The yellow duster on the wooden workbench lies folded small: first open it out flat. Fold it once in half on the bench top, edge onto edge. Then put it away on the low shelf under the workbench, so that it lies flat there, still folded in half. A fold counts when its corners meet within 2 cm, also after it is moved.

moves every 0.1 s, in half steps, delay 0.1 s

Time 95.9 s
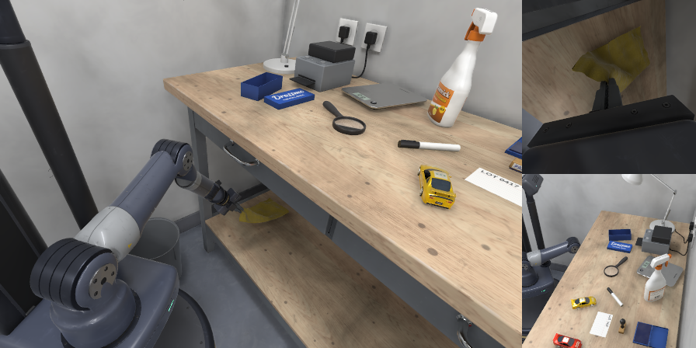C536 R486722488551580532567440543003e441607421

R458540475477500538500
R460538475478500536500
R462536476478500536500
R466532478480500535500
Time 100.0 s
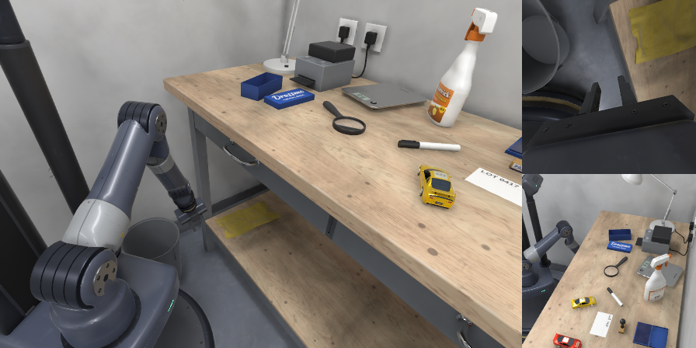C536 R446712453520597513582476552034e429576414

hold
hold
R510500508501496496500
R522500521500490492500
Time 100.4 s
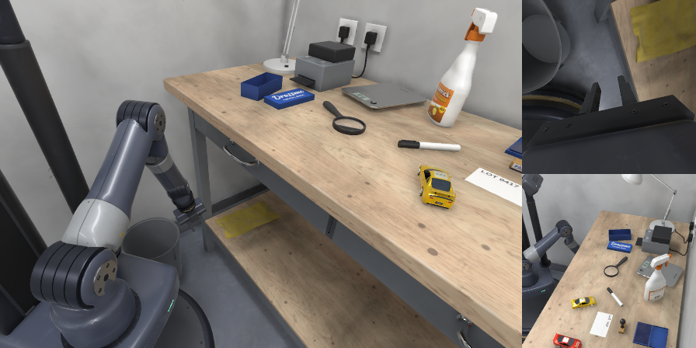C536 R446712452520597513582476552034e429576414

R537500537501484488500
R552500552502476482500
R564500565501472478500
R565500569501470476500
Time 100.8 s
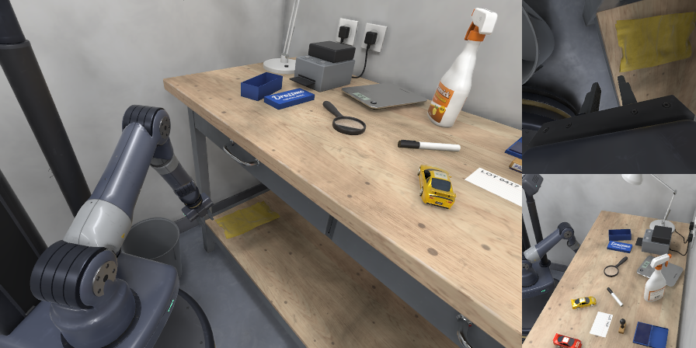C536 R455712462529594517570467563034e431580416

R567498570503470476500
R566498572503470476500
R568500572501470476500
R566500572502470474500
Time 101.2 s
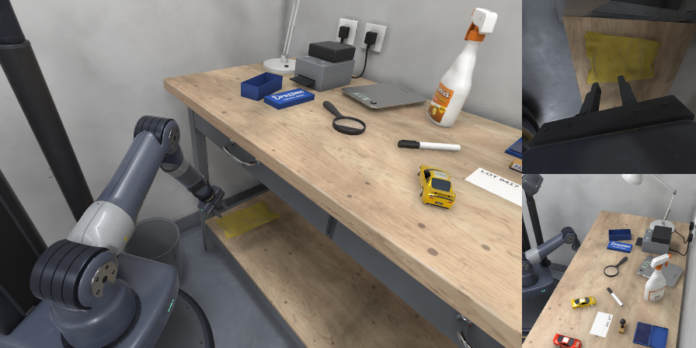C536 R470713477540588525548456576034e435588418

R566498572504468474500
R566498572503468476500
R566498572503470476500
R566498574501470476500
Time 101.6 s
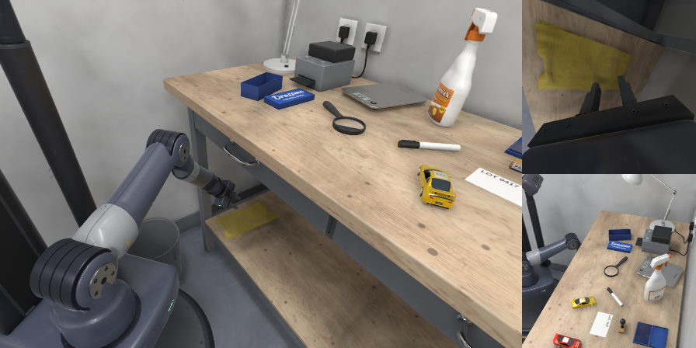C536 R485713493548580537520449584034e440599420

R564498573501468476500
R562498573503468476500
R561498568503470476500
R554498563503474478500
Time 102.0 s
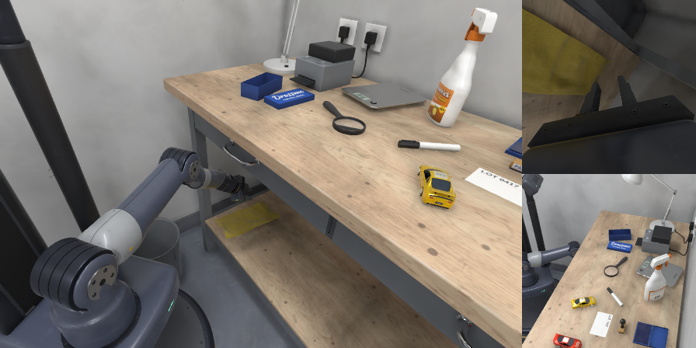C536 R499713509552570549491448585034e446614420

R539498545503480484500
R525498528502488490500
R511498515501494496500
hold
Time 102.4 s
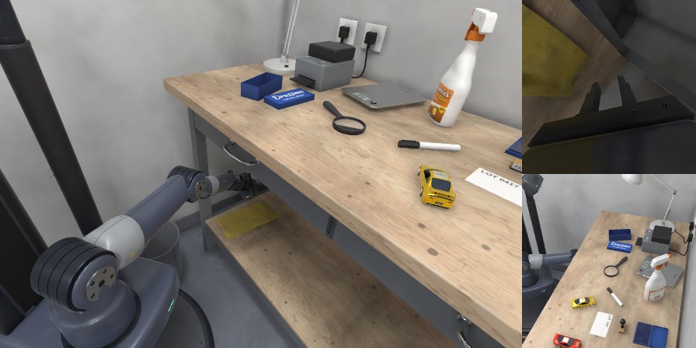C536 R507713518552565556475449583034e449629419

hold
hold
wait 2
R498496498
hold
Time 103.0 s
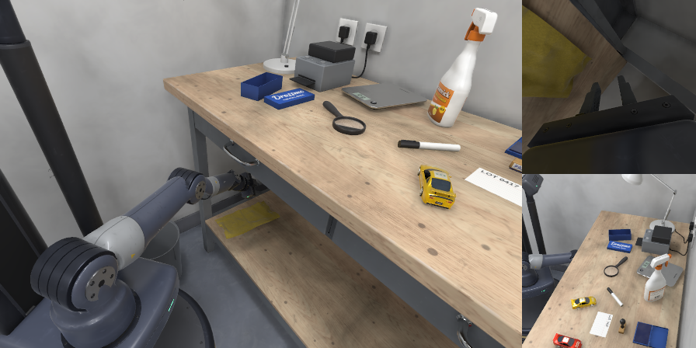C536 R506713518552565556475449582034e449630418

hold
hold
R491500502497490495500
R482500508494480490500
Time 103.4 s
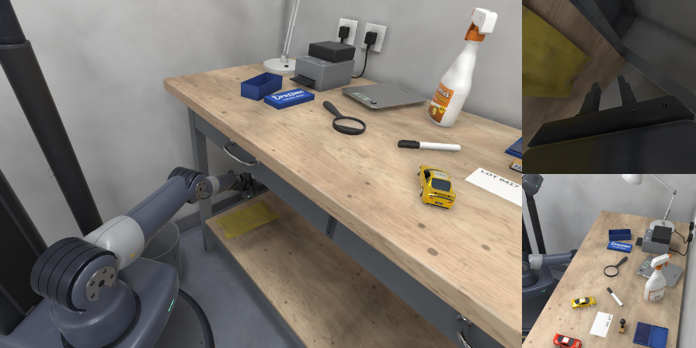C536 R506713518552565556474449582034e449630419

R475500511492474488500
R473500513490470488500
R473502513488470487500
R473500513488470487500
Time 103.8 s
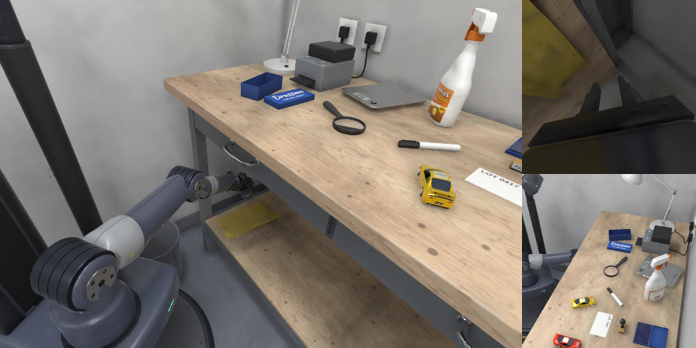C536 R501714521545564562453458578034e449629419

R471500512488468487500
R471500512488468487500
R473502511490472488500
R478502508492476490500
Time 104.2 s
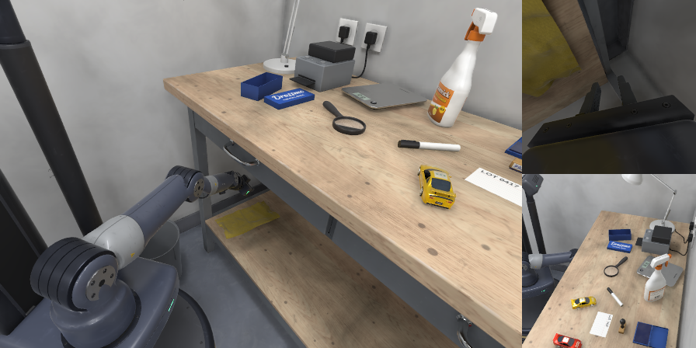C536 R495714524537566565433470568034e448629419

R487500505495486495500
hold
hold
hold
R500502498
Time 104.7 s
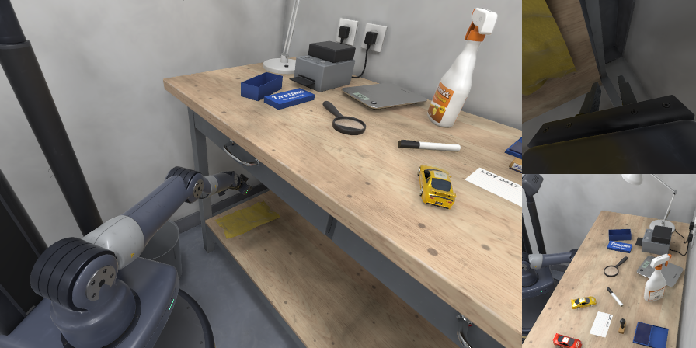C536 R493715525533567566427475563034e448630419

R500516498e500520500
R500534498e500536500
R500544498e500546500
R500538500e500544500
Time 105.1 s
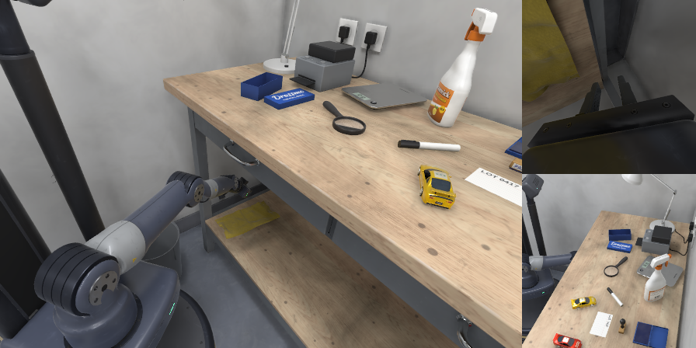C536 R493720525533567566427474563034e448634419

R500528500e500534500
R498514500
hold
hold
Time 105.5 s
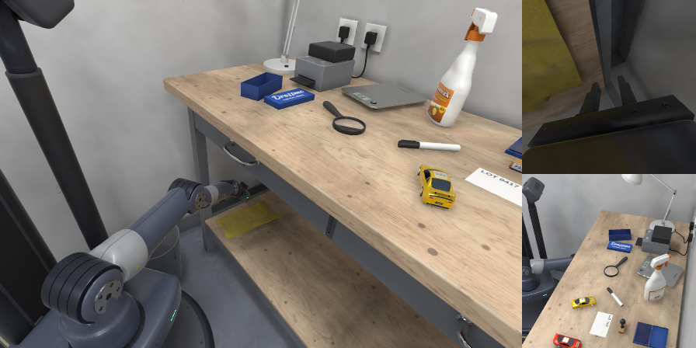C536 R493726525533567566427474563034e448641419

hold
hold
R510498490499500496526
R523500480497500493500
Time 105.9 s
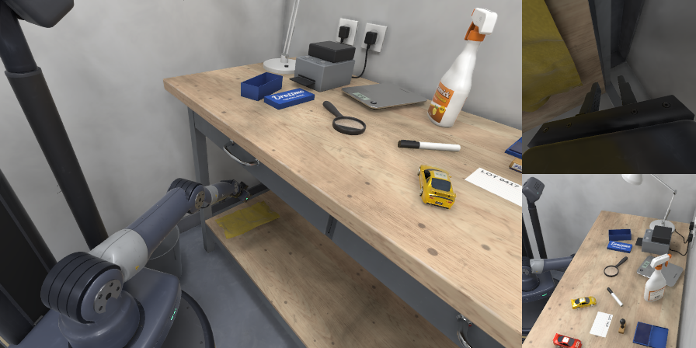C536 R493726525534567566426475563034e448641419

R540500468496502489500
R554498456495504485500
R561498452495504485500
R562500450495504485500
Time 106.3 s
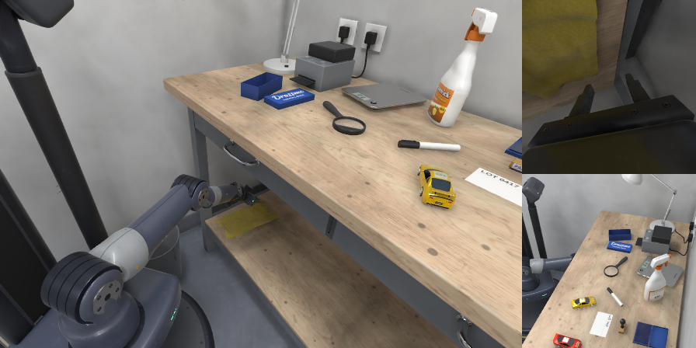C536 R502726517541566563426484565060e451636418

R562500450494504482500
R560500449494504482500
R554504456495502485500
R549512463496502489500
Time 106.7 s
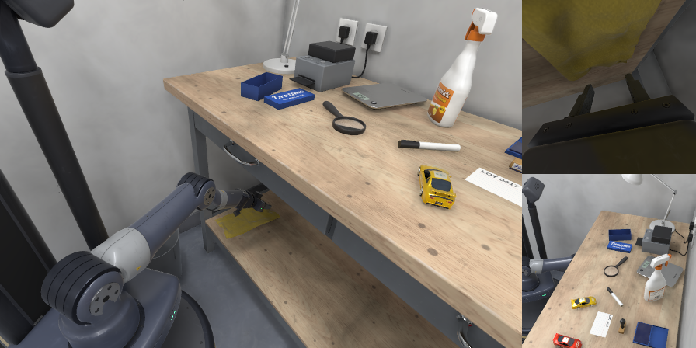C536 R516726507550563559426496567060e457633416

R536524473497502493500
R524528485
R512528490
R505522497
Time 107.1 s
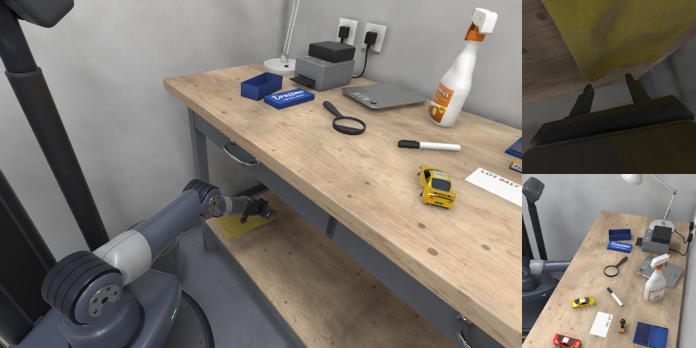C536 R523732502553562558426500568060e460637414

R502522500
R502520500
R500518500
R500514500
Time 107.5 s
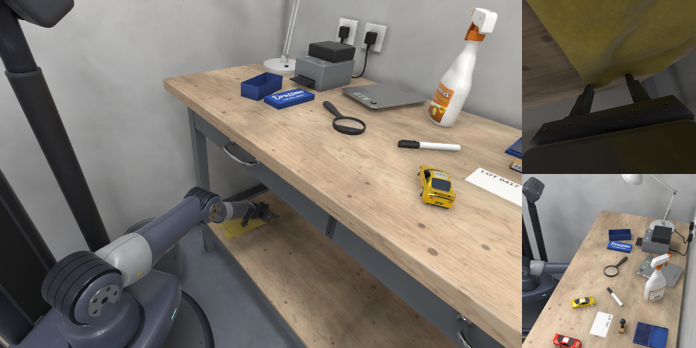C536 R524737502553562558426500568060e460644413

R498508500
hold
R498500498
hold
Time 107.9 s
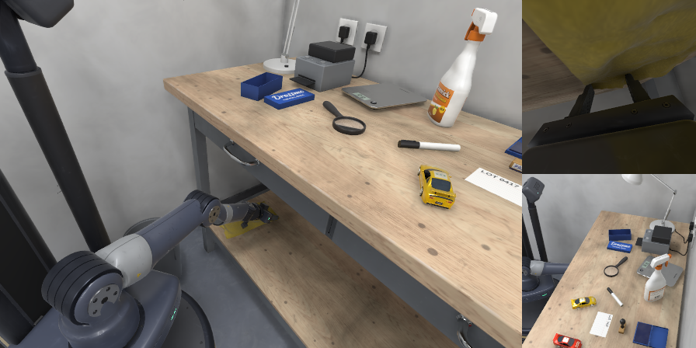C536 R524738502553562558426500568060e460647412

hold
R498502498
R498506498
hold
R498504498
R498494498
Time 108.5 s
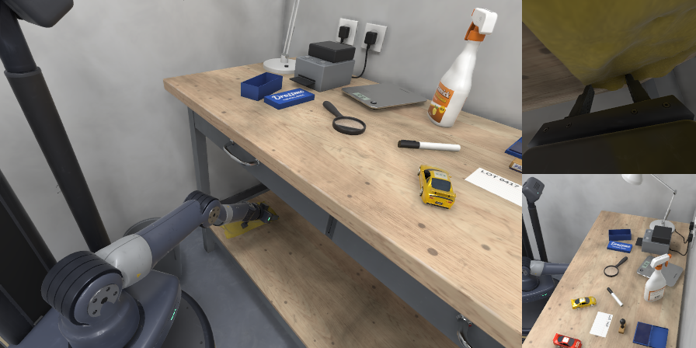C536 R524738502554561558426500568060e460648412

R497482495
R497466495
R493454494
R485446486
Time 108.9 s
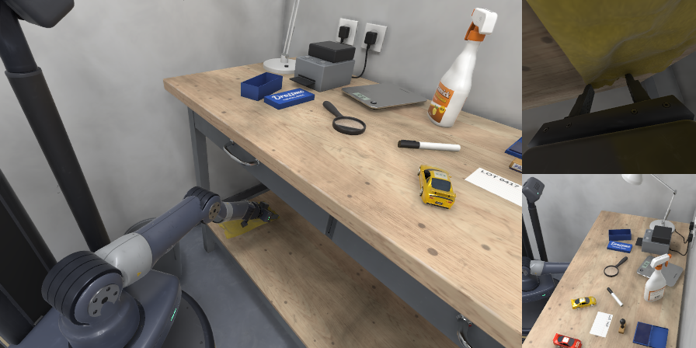C536 R523735502553562558426500568060e460642413

R478446479
R479456481
R486472487
R493486492
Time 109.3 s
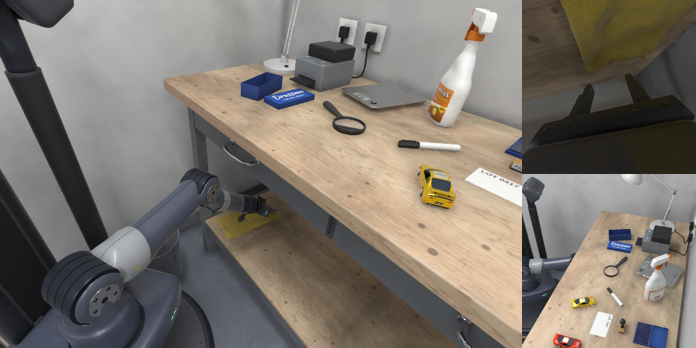C536 R520725498553562558426500568060e460627414

hold
R498498498
hold
hold
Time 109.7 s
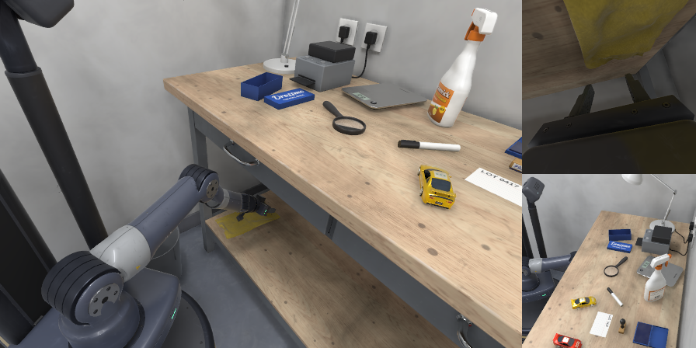C536 R519723498553562558426500568060e460624414

R488502497500502502500
R472504496499502506500
R446506495497504512500
R426506490496506518500
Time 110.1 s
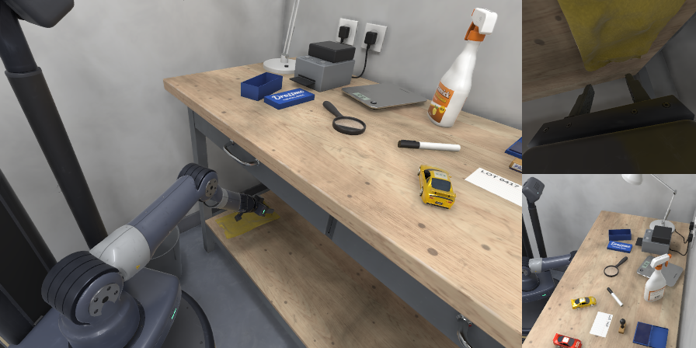C536 R516724497552563557427499568060e459623415

R416504484493508521500
R414502473491508523500
R411494458487510524500
R412486444484512525500
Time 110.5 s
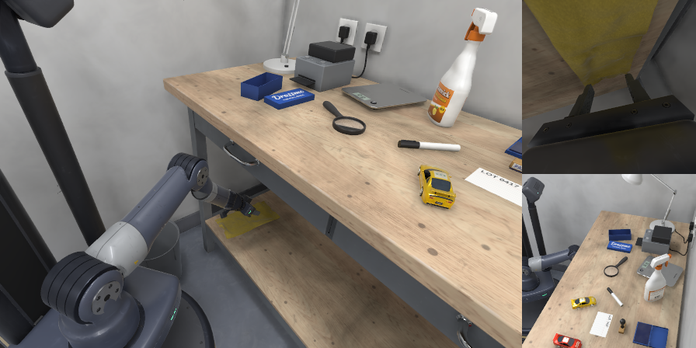C536 R499725494545573552432491573060e451615417

R412480434482512527500
R415480429480512526500
R415478429480512526500
R417478429480512526500
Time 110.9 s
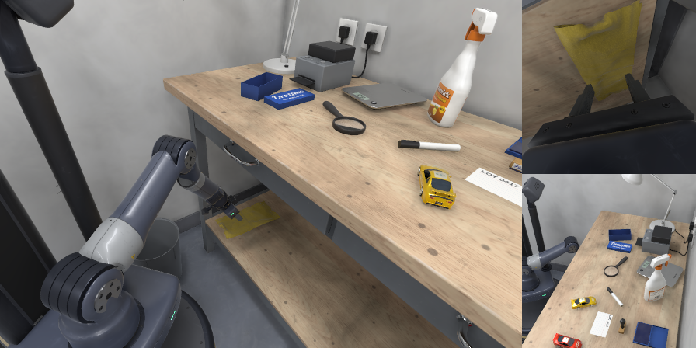C536 R480721481534586538441489580060e444599416

R415476429480512526500
R415474429480512526500
R420476434480510524500
R431480442483510523500
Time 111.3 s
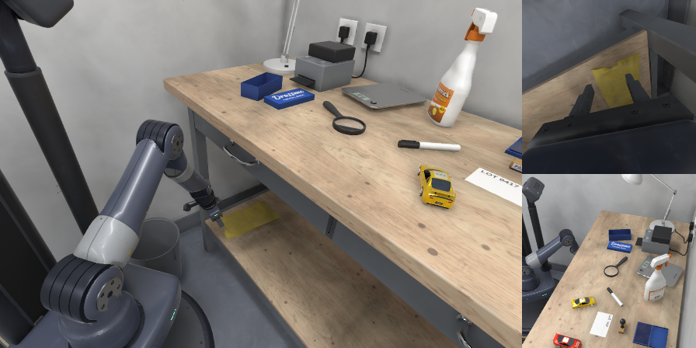C536 R461716466520595522451490586060e438587412

R450484457488508516500
R469488473492504510500
R486494487
hold
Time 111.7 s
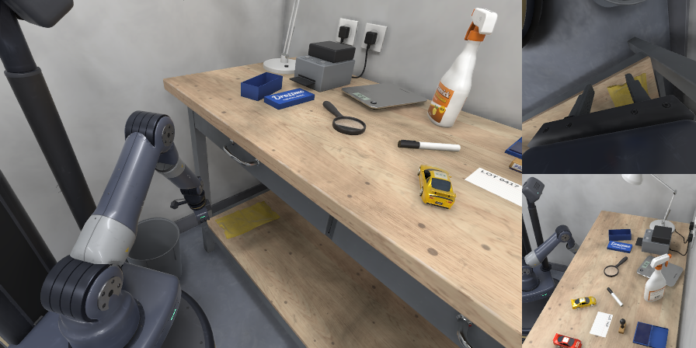C536 R450713457509599512456493590060e434581409

R500500498
hold
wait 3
R502500500
hold
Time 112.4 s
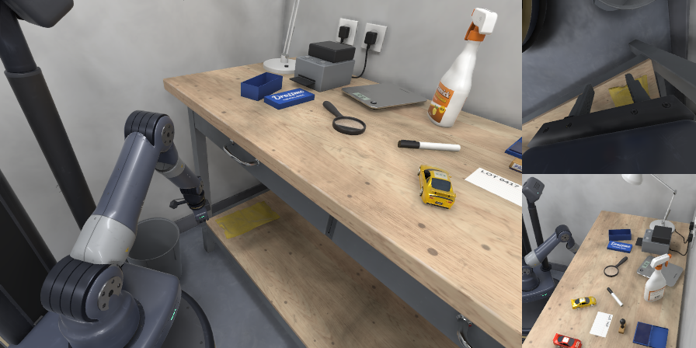C536 R449713456508599512457493590060e434581409

hold
hold
hold
hold
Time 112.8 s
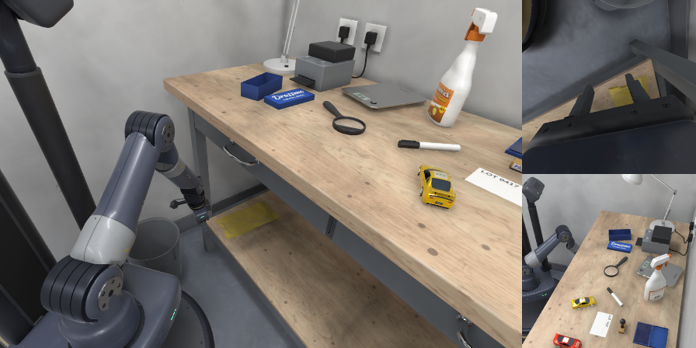C536 R450713456508599512457493590060e434581409

hold
hold
hold
hold
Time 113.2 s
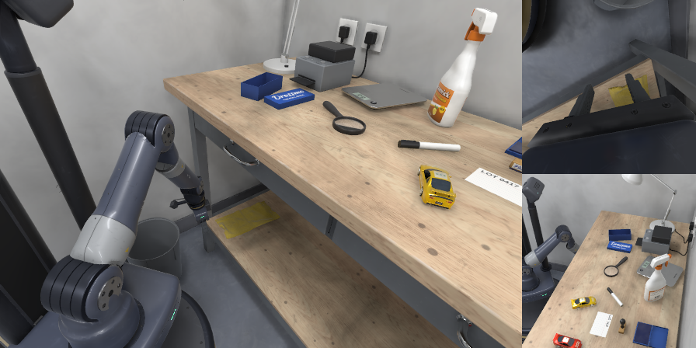C536 R450713456508599512457493590060e435581409

done
